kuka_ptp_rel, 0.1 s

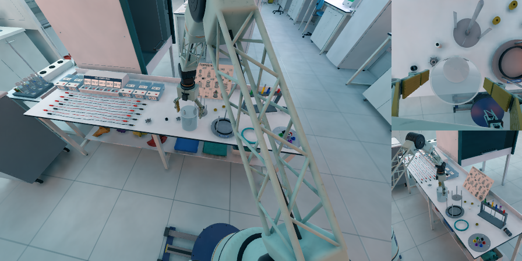R joints -28 54 90 0 36 40, 793 405 126, 0 0 -100, -21 -98 0, 167. Torso joints 242. Base. Camera 55 224 865, 62 11 -78, 18 -98 0

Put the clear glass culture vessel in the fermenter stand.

GRIP(126.9)
